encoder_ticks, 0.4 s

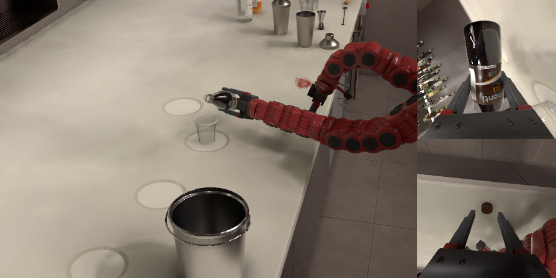R joints -69 25 17 9 11 -31 -5, 593 324 44, 27 27 -93, -71 70 0, 52. L joints 40 15 -6 12 49 -6 7, 815 522 93, 95 30 -6, -18 39 -90, 59. Torso joints 628. Camera -904 1439 1028, 78 -39 -49, -47 -88 -5
1268,2331,2236,2154,2173,1701,1995,52,2506,2223,1979,2188,2610,1981,2133,59,628

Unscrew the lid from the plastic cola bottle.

1293,2367,2237,2161,2136,1667,1968,52,2535,2223,1957,2176,2777,1991,2080,54,628
